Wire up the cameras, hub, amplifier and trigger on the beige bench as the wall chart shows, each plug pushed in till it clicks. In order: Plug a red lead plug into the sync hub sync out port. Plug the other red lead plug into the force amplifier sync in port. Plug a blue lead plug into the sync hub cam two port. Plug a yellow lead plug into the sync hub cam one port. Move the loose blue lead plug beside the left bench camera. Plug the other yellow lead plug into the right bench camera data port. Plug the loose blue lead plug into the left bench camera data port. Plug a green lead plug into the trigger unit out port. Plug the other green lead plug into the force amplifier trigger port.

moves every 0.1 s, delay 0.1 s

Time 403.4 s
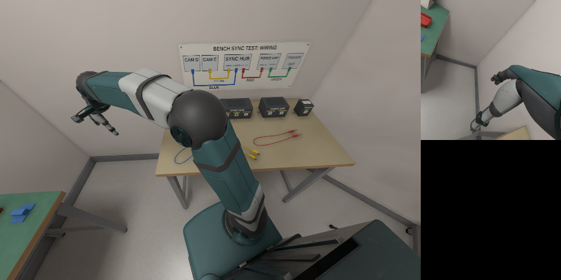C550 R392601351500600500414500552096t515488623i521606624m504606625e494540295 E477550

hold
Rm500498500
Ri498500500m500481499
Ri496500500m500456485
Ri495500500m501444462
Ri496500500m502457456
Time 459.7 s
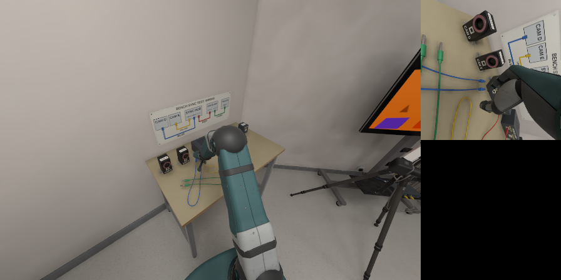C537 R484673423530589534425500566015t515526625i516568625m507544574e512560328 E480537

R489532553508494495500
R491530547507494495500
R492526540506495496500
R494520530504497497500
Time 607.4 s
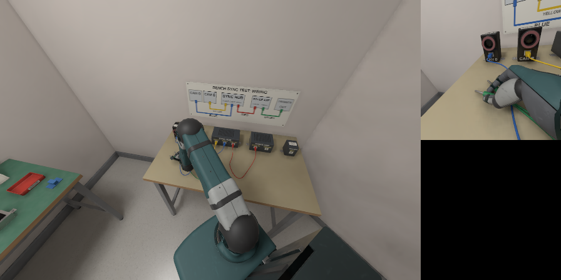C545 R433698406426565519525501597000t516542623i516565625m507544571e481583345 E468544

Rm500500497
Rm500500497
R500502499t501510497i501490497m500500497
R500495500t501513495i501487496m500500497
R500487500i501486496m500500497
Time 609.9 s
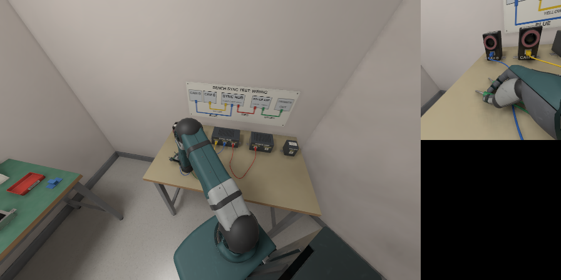C545 R433698403426565517524502597000t515541624i515565625m507545563e480581344 E468544

Rt501497500i500503500
hold
hold
Rt500495500i500499500m500500502
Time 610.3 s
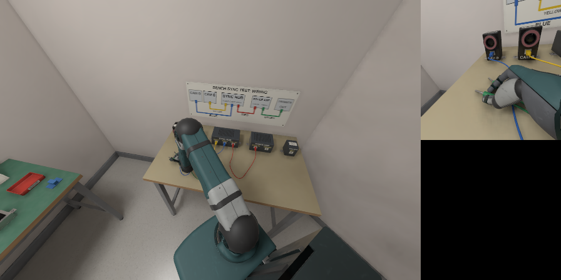C545 R433698403426566517524502597001t516539624i515567625m507545563e480581344 E468544

Rt499492500i500497500m500499506
Rt499492500i500496500
R501502500t499494500i500498500
R502504499t500504500i500497500m499500507
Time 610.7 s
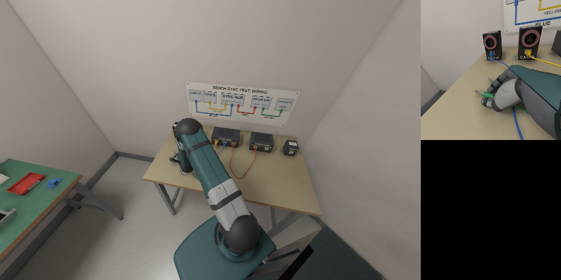C545 R433698403426566517524502597007t516532624i515566625m507544567e480581344 E468544

Rt500504500i500496500
hold
Rt499504500i500496500
Rt499504500i500495500
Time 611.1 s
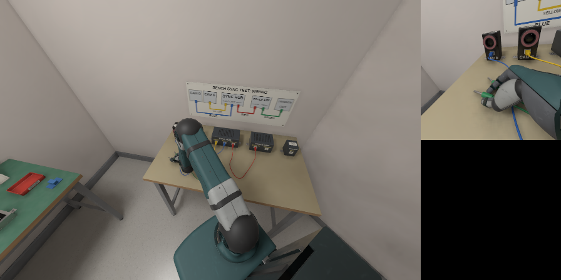C545 R433699403426565517524501597004t516534624i516563625m506543574e480582344 E468544

hold
Rt499501499i500498499
Rt500505498i501494498m500500498
Rt500509496i501490496m501500497
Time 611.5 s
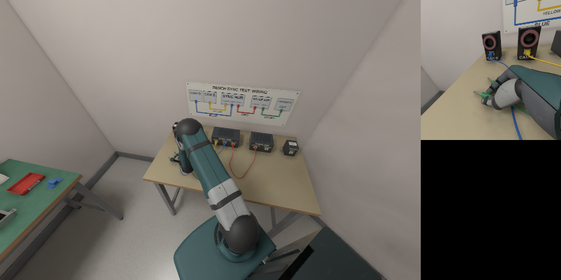C545 R433699403426565518524501597002t516535625i516562626m506544574e480582344 E468544

Rt500511497i501489497
Rt500510497m500500497
Rm500500497
Rm500500497
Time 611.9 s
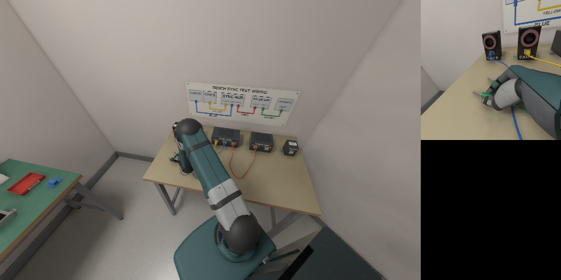C545 R433699403426565517524501597000t516537624i516560625m507544571e480582344 E468544

hold
Rm500500497
R500501500t500512496i501489496m500500497
R500493499t501515495i502485495m500500497
R500482499t501515494i502485494m500500497
R500471500t501514495i502487495m500500497
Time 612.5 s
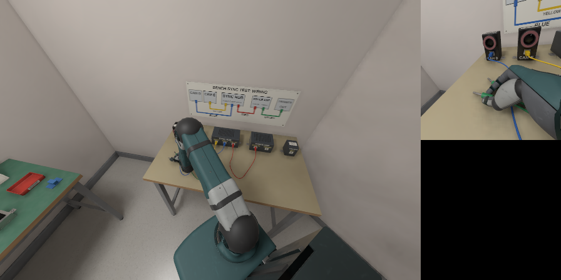C545 R433698402426566517524502597000t516537624i516560625m507544566e480581343 E468544

R501466500t501509497i502492497
R503460499t501507498i501494498m500501498
R505455498500501500500i501493498
R506450497
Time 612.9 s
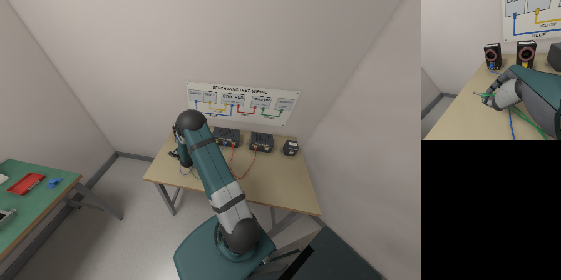C545 R434684402427566517524502597000t515537624i516560625m507544563e484569338 E468544

R507450497499501500500i501492498
R513451497499502500500
R520454498500503500500t501509497i502490497
R532461498500505500500t501511496i502488496
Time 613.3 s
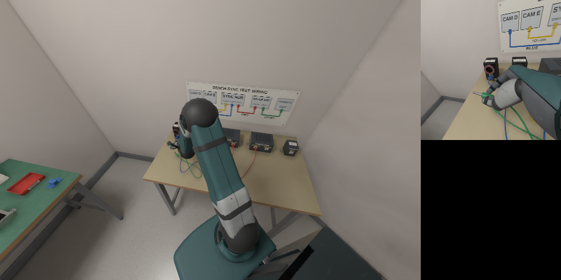C545 R439661401427566519527502596001t515537624i516560625m507545562e492554327 E468544

R542471498499508500500t502513496i502487496
R550483498499509500500t502514495i502485495
R554493498500510500500t502516495i502484494
R556500499500511500500
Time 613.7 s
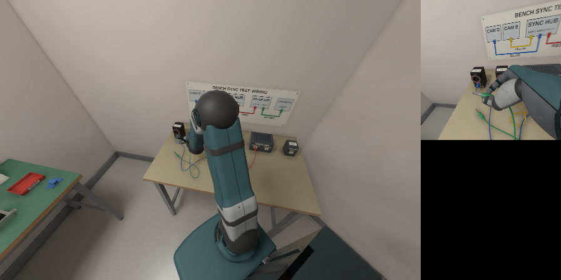C545 R457650401429566527538503593000t516537624i516560625m507545562e503544317 E468544

R557503499499512500500
R558505499499513500500i503484494
R558505499500513500500
R558505499500513500500
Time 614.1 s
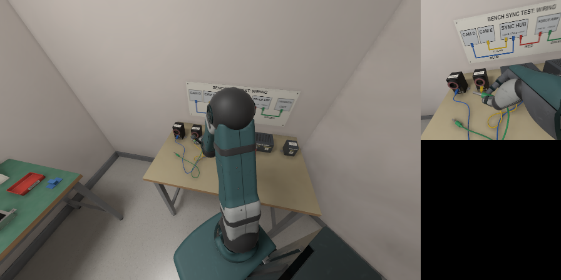C545 R477651401434566536551504586000t516537624i516560625m507545562e510541314 E468544

R559505499500514500500
R559505497500514500500
R558506495499514500500
R557507493499514500500
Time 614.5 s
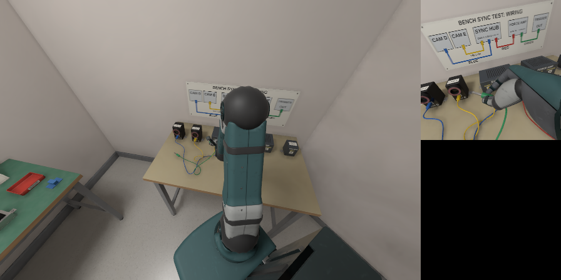C545 R503653400442565549568504574000t516537624i516560625m507545562e517540314 E468544

R555508492500513500500
R553509490500513500500
R550510490500512500500
R548510488500512500500
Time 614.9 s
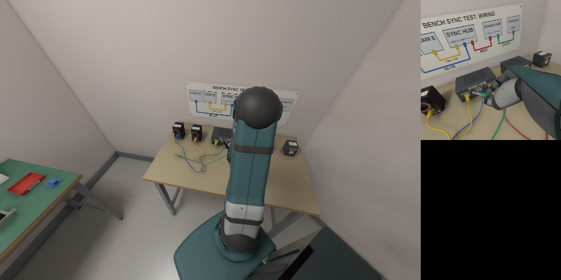C545 R525656397452565559580505560000t516537624i516560625m507545562e524541315 E468544

R547510487500512500500
R547511487499512500500
R547512487499512500500
R546512486500512500500
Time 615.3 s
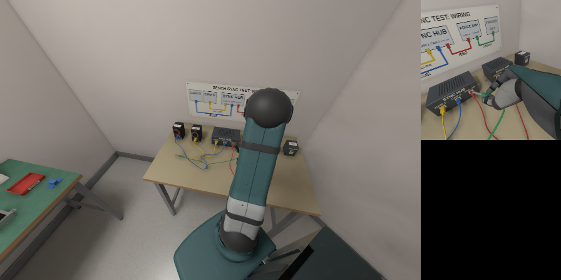C545 R544660393462565565589506546000t516537624i516560625m507545562e531543317 E468544

R546512484500512500500
R545512482500512500500
R544511480500512500500
R543511478500512500500
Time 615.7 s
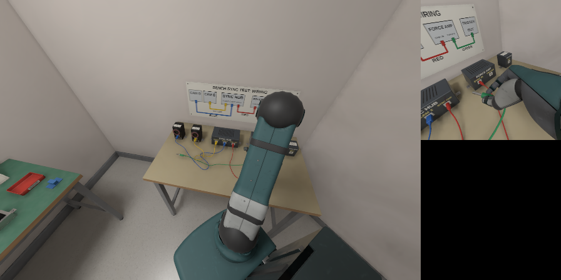C545 R562665387473565571595507530000t516537624i516560625m507545562e539546320 E468544

R543511477500512500500
R542511477500512501500
R542510478500512501500
R539509478500511500500
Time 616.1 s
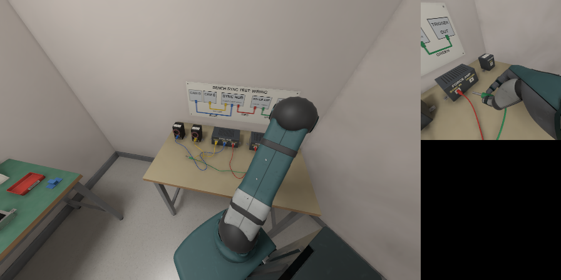C545 R579670378485565575599508514000t516537624i516560625m507545562e548549320 E468544

R536508478500510500500
R533507478499510500500t503516494
R532506479499509500500t503514495i502486495
R532507478500509500500t503512496i502487496
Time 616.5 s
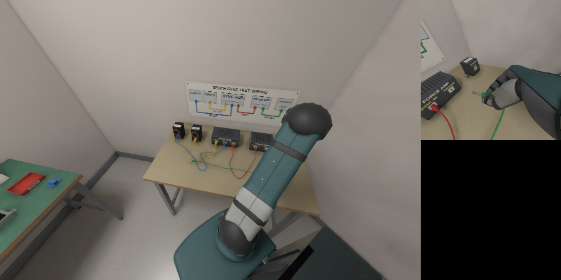C545 R594673370495565576600508499000t516537624i516560625m507545562e557552318 E468544

R531507477500509500500t502507498i501492498
R531506476500509500500t501506498i500493498
R531505476500509500500
R531505476500509500500
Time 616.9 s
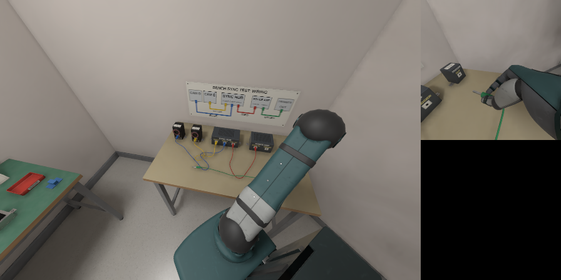C545 R605675363503565576599508488001t517537624i516560626m507545562e564554315 E468544

R530506476500509500500
R530506476500509500500
R529505476500508500500
R525504479500507500500t499508497i501492497
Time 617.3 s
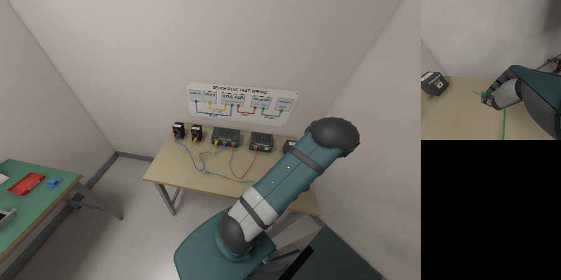C545 R619678352514565575596509474001t517537624i515560626m507545562e570557311 E468544

R518503484500505500500t499507498
R510502491500503500500i501493498
hold
R501500498
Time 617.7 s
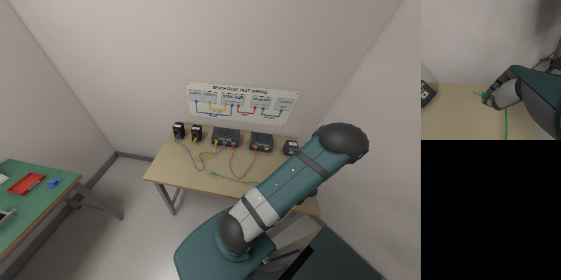C545 R626679347519565574594509469001t516537624i516560625m507545562e574558308 E468544

hold
hold
hold
R503500510500498501500
R507501522500497501500
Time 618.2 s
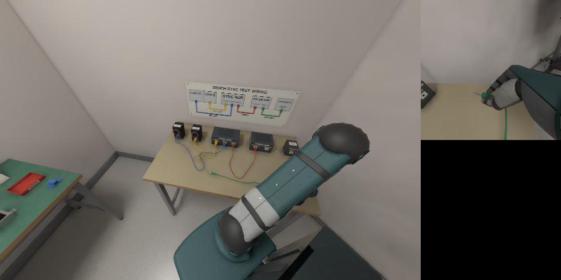C545 R626679347519565574594509468001t516537624i515560626m507545562e574558308 E468544

R510502535500495501500
R513504543499494502500
R514505547499493502500i502491497
R514507549499494501500t501509497i502490497
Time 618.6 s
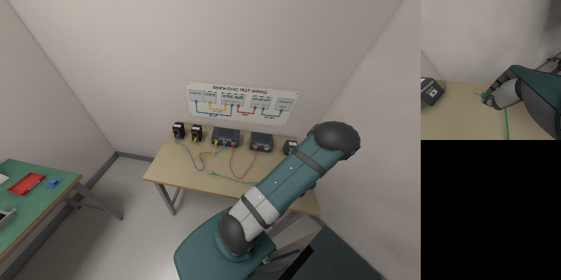C545 R630680360512565575596511475001t516537624i515561626m507545562e574561313 E468544

R514511549500494501500t501511496i502488496
R514514548500495502500t501513495i501487495
R513516546499495502500t501514495i502485495
R512515542499496501500t502516494i503484494
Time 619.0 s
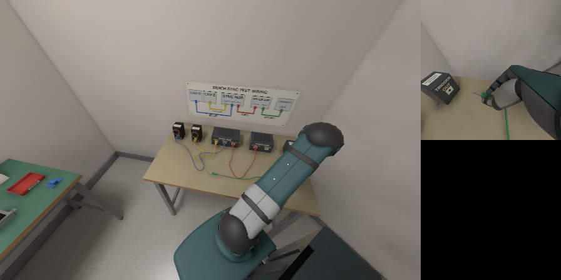C545 R634684378505566575598512482000t516537624i516560625m507545562e575568321 E468544

R509512533500497501500
R506509523500498500500
R504505511500499500500
Rt501513496i502486495
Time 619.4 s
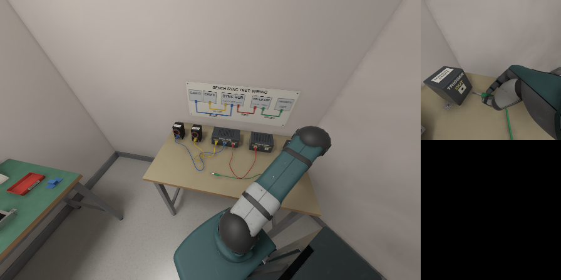C545 R638690395499567574598514488000t516537624i516560625m507545562e577577327 E468544

Rt501508498i501491497
Rt500506498i500493498
hold
Rt501507498
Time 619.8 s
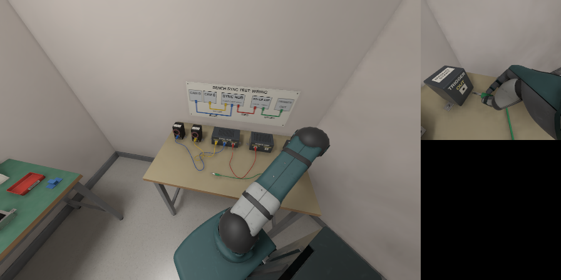C545 R639690396499567574598515488001t516537624i516560625m507545562e577578328 E468544

hold
hold
R502499507501502504500
R504499513501503507500
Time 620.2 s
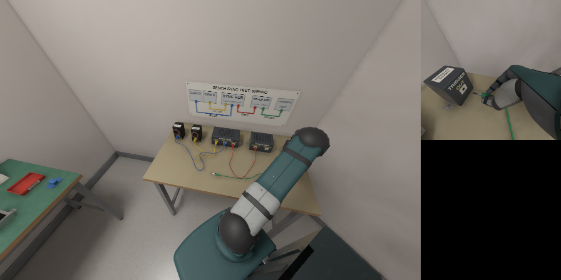C545 R639690396499567574598515488001t516537624i516560625m507545562e577578328 E468544

R504500515501502506500
R503500512
R502500507500500501500
hold
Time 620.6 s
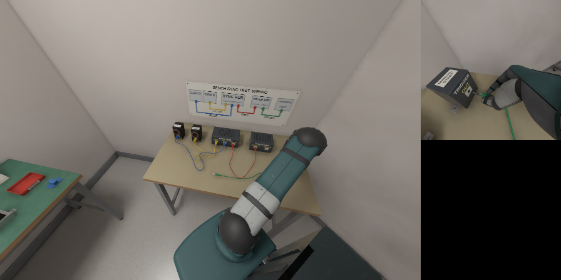C545 R640690401497566575597522485001t516537624i516560625m507545562e576579330 E468544

hold
hold
R500499501
R500499503
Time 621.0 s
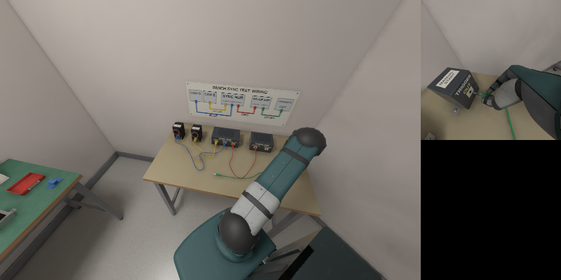C545 R640690402496566575596522485001t516537624i516560625m507545562e576580330 E468544

R501499505500499500500
R501499505
R501499504
R501500503
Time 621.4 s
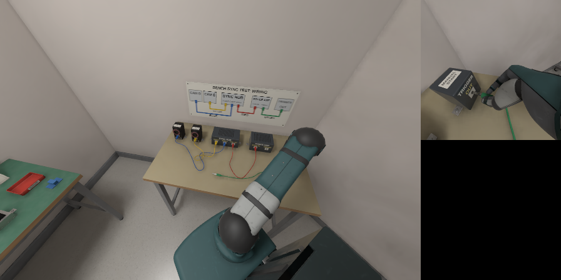C545 R641690403496566575597522486001t516537624i516560625m507545562e576580330 E468544

hold
R500500501
hold
hold
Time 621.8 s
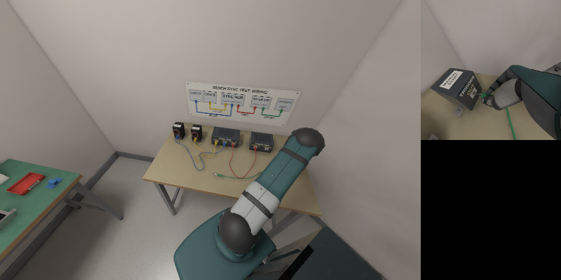C545 R641690404496566575597522486001t516537624i516560625m507545562e576581331 E468544

R500500501t500508497i501492497
R500499503i501491497
R500499504500499500500t500509497
R500499504
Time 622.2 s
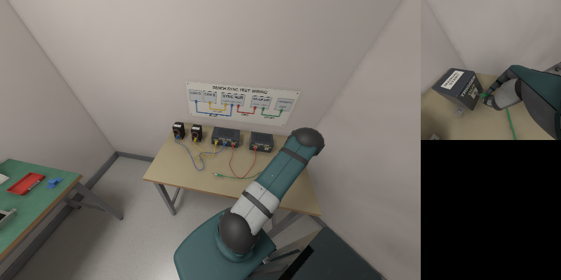C545 R641690405495566575597522486001t516537624i516560625m507545562e576581331 E468544

R499500504
R499501503
R499500503
R500499503t501511497i502489497
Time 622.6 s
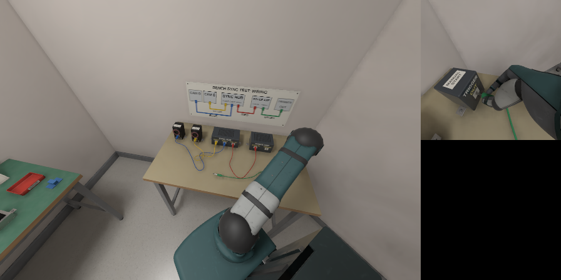C545 R641690406495566575597522487001t515537624i516560625m507545562e576581331 E468544

R501498503t501513496i502486496
R502499503t502515495i503484494
R502500504t503516494i503482493
R501501504t503518493i503481492
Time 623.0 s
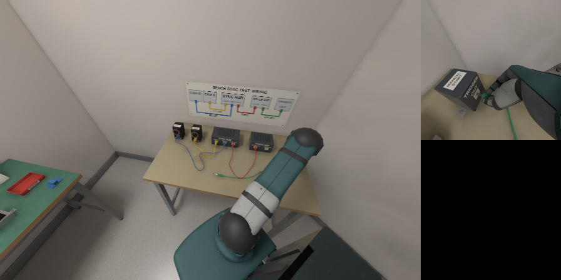C545 R641689407495566575597522487000t515537624i516559625m507545562e576581332 E468544

R500501504t504520492i504480492
R500502504
R500500503
R499499502
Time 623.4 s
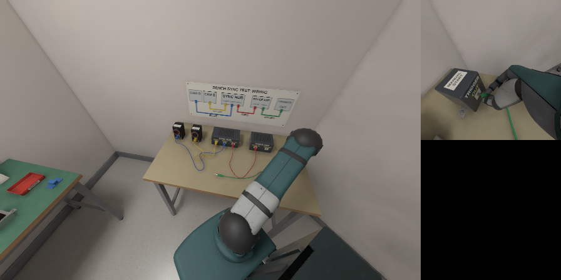C545 R641690408495566575597522487000t516538624i518559625m507545562e576582332 E468544

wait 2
R500499501t502514495i500484494
R500500499t500505498i499495498
R499502498t500499500i500501500
R498503496t500497500i501504500
